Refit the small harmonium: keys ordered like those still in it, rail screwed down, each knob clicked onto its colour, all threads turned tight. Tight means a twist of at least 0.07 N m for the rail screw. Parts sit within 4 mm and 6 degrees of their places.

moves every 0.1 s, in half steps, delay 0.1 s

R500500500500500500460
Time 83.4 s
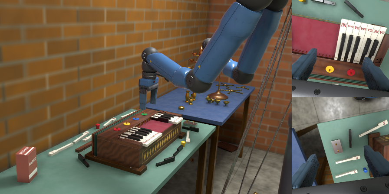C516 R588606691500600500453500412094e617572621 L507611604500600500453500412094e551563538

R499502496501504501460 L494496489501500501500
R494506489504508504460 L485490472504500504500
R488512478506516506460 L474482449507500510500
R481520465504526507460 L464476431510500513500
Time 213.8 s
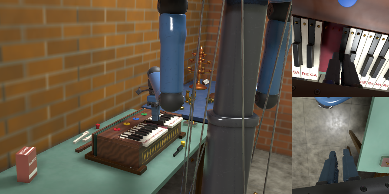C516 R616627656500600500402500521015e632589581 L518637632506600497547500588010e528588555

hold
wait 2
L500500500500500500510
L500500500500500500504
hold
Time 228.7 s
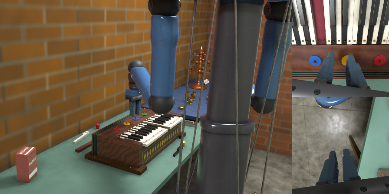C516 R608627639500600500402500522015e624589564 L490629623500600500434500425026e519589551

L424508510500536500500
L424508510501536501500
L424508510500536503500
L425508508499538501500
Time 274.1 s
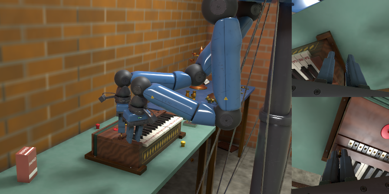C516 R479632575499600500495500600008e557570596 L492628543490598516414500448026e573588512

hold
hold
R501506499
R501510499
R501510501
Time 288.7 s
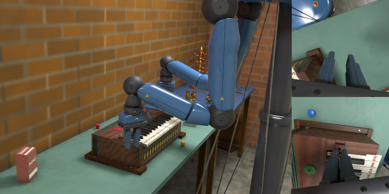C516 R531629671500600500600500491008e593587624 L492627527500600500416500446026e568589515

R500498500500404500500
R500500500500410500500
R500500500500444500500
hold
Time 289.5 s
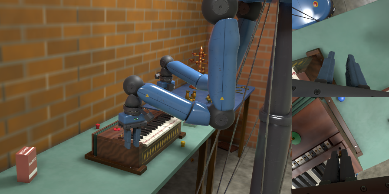C516 R531629671500600500576500565008e593587624 L492627527500600500416500446026e568589515

R499510501
R499508501
R500506500
R500504500
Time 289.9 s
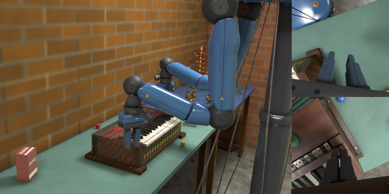C516 R531631671501600501576499565008e593587623 L492627527500600500416500446026e568589515

R500504500
R500504500
hold
hold
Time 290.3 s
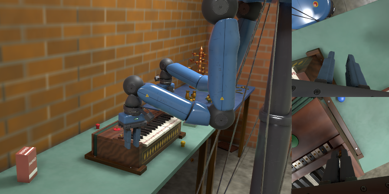C516 R530632671500600501576499565008e593587623 L492627527500600500416500446026e568589515

R500500500
hold
R500500500
R500504500
R500508500
R501510499
R501510499497500500500
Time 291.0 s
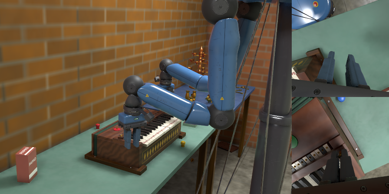C516 R530633671500600501576499565008e593587623 L492627527500600500416500446026e568589515

R500508500
R499508501
R500508500
R500506500500506500500
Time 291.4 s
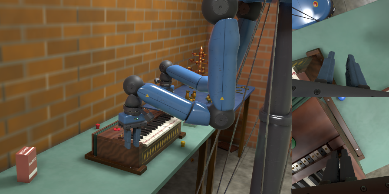C516 R530635671501600500576500565008e593587623 L492627527500600500416500446026e568589515

R500502500500546500500
R501500499499586501500
R503500500499602501500
R503500500500606500500
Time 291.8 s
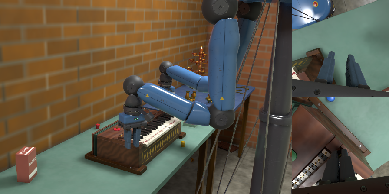C516 R530636671500600500593500536008e594587623 L492627527500600500416500446026e568589515

R501500499501608499500
R501500499500608500500
R501500499500608500500
R501500499499606499500
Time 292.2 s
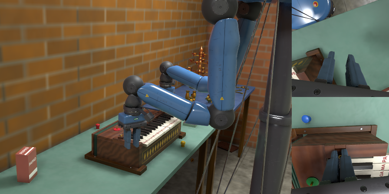C516 R531636671500600500590500456008e594587623 L492627527500600500416500446026e568589515

R501500499499606499500
R501500499500608500500
R501500499500608500500
R501500499499608501500
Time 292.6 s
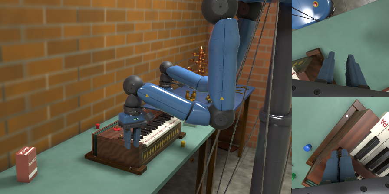C516 R531636671500600500528500404008e594587623 L492627527500600500416500446026e568589515

R501500499499606501500
R501500499500606500500
R501502499499608499500
R501502499499608499500
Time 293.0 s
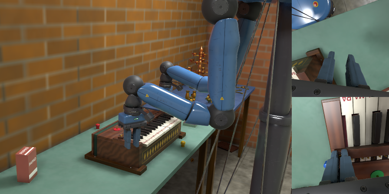C516 R531636671500600500449500414008e594587623 L492627527500600500416500446026e568589515

R501502499500608500500
R501500499500606500500
R501502499500606500500
R501502499499608501500
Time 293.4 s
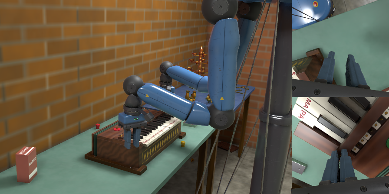C516 R531636671500600500402500480008e594587623 L492627527500600500416500446026e568589515

R501502499499608501500
R501502499499606499500
R500502500499606499500
R500502500500608500500
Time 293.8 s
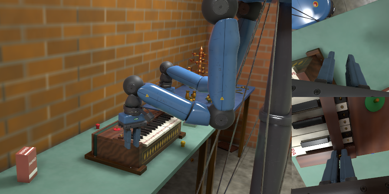C516 R530636671500600500419500558008e594587623 L492627527500600500416500446026e568589515

R500502500500608500500
R500502500500608500500
R500502500500608500500
R500502500500602500500
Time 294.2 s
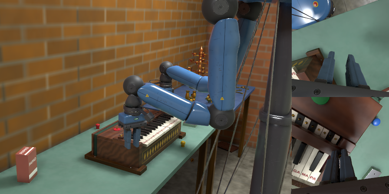C516 R530636671500600500488500599008e594587623 L492627527500600500416500446026e568589515

R500502500500574500500
R501502499500544500500
R501502499500520500500
hold
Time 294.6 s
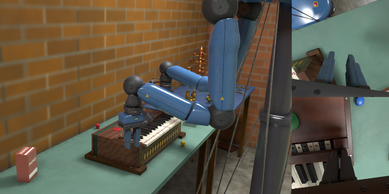C516 R530636671500600500544500590008e594587623 L492627527500600500416500446026e568589515

hold
R500502500500500500510
R500500500500500500507
hold
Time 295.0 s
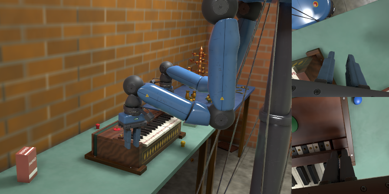C516 R530636671500600500547500588008e594587623 L492627527500600500416500446026e568589515

hold
hold
R500500500
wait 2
R500500500500454500500 L496500518500494500489
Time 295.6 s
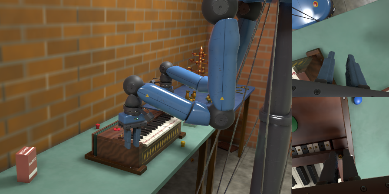C516 R530637671500600500547500588015e594587623 L492627527500600500416500446026e568589515

R500500500500408500500 L488502541500486500500
R500500500500394500500 L481504563500480500500
R500500500500392500500 L477504578500476500500
R500500500500392500500 L474504587500474500500
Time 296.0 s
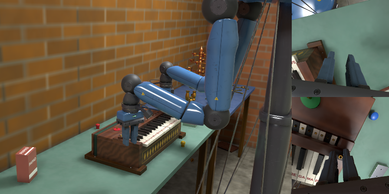C516 R531637671500600500493500600015e594587623 L489628535500600500421500438026e564589515

R500498500500392500500 L474506589500472500500
R500498500500392500500 L476506591503472500500
R500500500500392500500 L476504591503472500500
R500500500500392500500 L476504585500474500500
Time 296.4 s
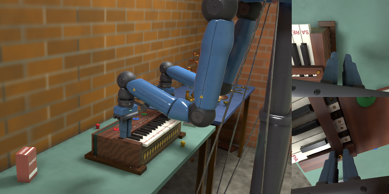C516 R530636671500600500416500554015e594587623 L483629558500600500438500421015e553589519

R500500500500392500500 L477506578500476500500
R501500501500394500500 L483510561503482500500
R501500501500394500500 L489514540503488500500
R501498499500392500500 L496514518
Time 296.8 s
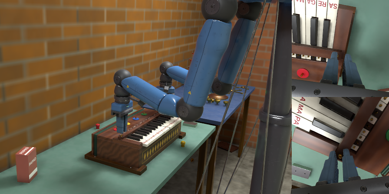C516 R530637672500600500403500474015e594587623 L479631574500600500452500412015e543587527

R500498497501392499500 L499510504500492500500
R500498500501392499500 L500504500500456500500
R500500500500392500500 L500500500501420501500
R500500500500392500500 L500500500500404500500
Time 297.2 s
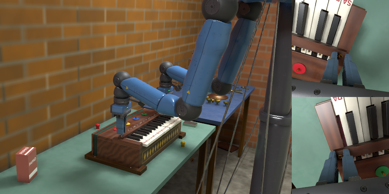C516 R531636671500600500454500411015e594587623 L479633575500600500475500403015e542587528

R500500500500394500500 L500500500500402500500
R500500500500392500500 L500500500500402500500
R500500500500392500500 L501500499500400500500
R501498499500394500500 L501500499500400500500
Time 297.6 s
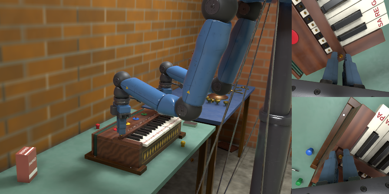C516 R530637671500600500535500406015e594587623 L479633575500600500548500412015e542587528

R501498499500394500500 L500500500500402500500
R500500500500392500500 L500498500500402500500
R500500500500392500500 L500498500500400500500
R500500500500392500500 L500500500500400500500
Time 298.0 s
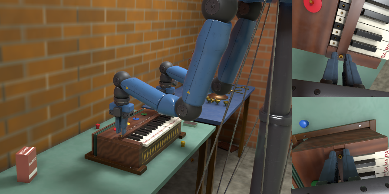C516 R530637671500600499592500462015e594587623 L479633575500600500595500470015e542587528

R500500500500392500500 L500500500500400500500
R500498500501392501500 L501500499500402500500
R500498500501400501500 L501500499499408501500
R500500500500438500500 L500498500499444501500
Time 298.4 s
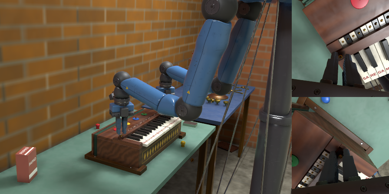C516 R530636671500600500594500533015e594587623 L479633575500600500593500536015e542587528

L500498500500482500500
hold
L500500500500500500500
hold
R501498499500498500500 L500502500500498500500
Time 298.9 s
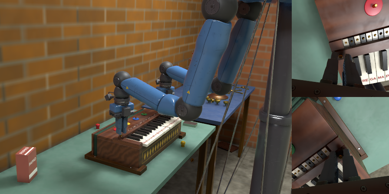C516 R530637671500600500582500557015e594587623 L479633575500600500581500558015e542587528

R503498500500488500500 L500508500500488500500
R501500501500480500500 L500516500500480500500
R500500500500482500500 L501516499500482500500
R500498500500488500500 L500510500500486500500
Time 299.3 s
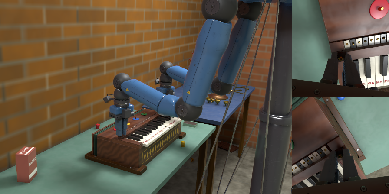C516 R531637671500600500576500565015e594587623 L479636575500600500575500566015e542587528

R500498500500494500500 L500504500
hold
hold
R500500500500500500485 L500500500500500500485
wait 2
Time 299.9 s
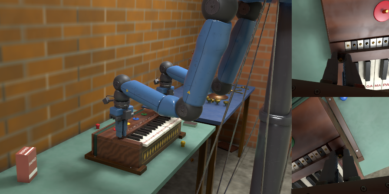C516 R531636671500600500573500568015e594587623 L479637575500600500572500570015e542587528

L501498499
hold
hold
hold
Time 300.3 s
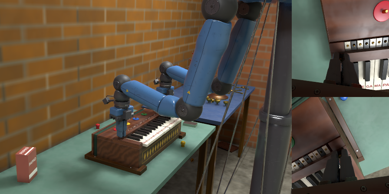C516 R530636671500600500573500568008e594587623 L479637575500600500572500570008e542587528

hold
R503498500501546501500 L500498500500546500500
R503500500501592501500 L500498500500592500500
R501500499500606500500 L500498500500606500500
R501500499499608499500 L499498499500608500500
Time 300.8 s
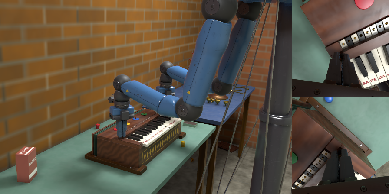C516 R530636671499600500595500530008e594587623 L479637575500600500595500531008e542587528

R501500499499608499500 L499498499500608500500
R501500499500608500500 L499498499500608500500
R500500500500608500500 L499498499500608500500
R500500500500608500500 L499498499500608500500
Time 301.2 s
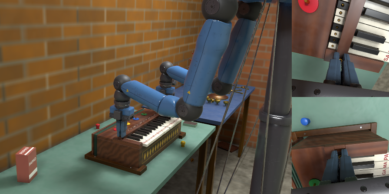C516 R531636671500600500586500449008e594587623 L479637575500600500587500451008e543587528

R500500500500608500500 L499498499500608500500
R500500500500608500500 L499498499500608500500
R500500500500608500500 L497498500500608500500
R500498500500608500500 L497498500500608500500
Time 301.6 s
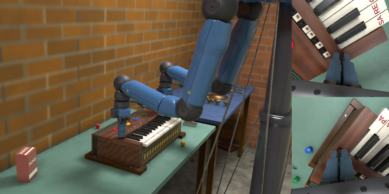C516 R531637671500600500531500405008e594587623 L479637575500600500532500405008e543587528

R500500500500608500500 L497498500501608501500
R500500500499608501500 L497498500501608501500
R500500500499608501500 L497498500500608500500
R500498500500608500500 L497498500500608500500
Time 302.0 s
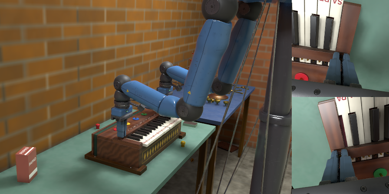C516 R531637671500600500442500419008e594587623 L479637575500600500443500418008e543587528

R500500500500608500500 L499498501500608500500
R500500500500608500500 L499498501500608500500
R501500501500608500500 L499498501501608501500
R501500501500608500500 L499498501501608501500
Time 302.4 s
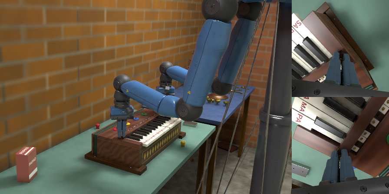C516 R531637671500600500401500489008e594587623 L479637575500600500401500487008e543587528

R501500501500608500500 L499498501500608500500
R501500501500608500500 L499498501500608500500
R501500501500608500500 L499500501500608500500
R501500501500608500500 L500500500500608500500
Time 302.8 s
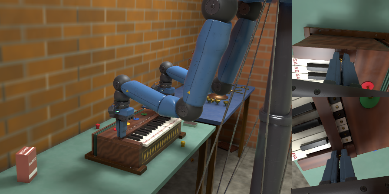C516 R530637671500600500425500566008e594587623 L479637575500600500424500565008e543587528

R501500501500608500500 L500500500500608500500
R501500501500608500500 L500500500500608500500
R501498501500608500500 L500500500500608500500
R501498501500602500500 L500500500500602500500
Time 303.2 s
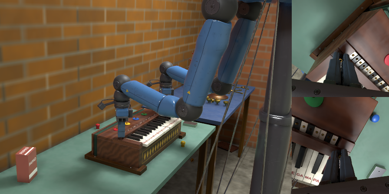C516 R530637671500600500498500600008e594587623 L479637575500600500497500600008e542587528

R501498501500576500500 L500500500500574500500
R503498500500544500510 L500500500500544500510
R503498500501520499507 L500500500500522500507
hold
